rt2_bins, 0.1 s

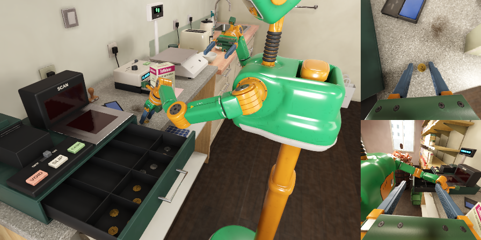R 273 -114 309, 6 98 -20, 100 -5 1, 80. L 528 56 17, 49 -7 -87, -14 -99 0, 42. Camera -33 816 590, 38 -76 -53, -89 -45 0

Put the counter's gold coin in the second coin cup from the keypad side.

0 128 128 128 128 128 128 0 128 128 126 128 128 128 121
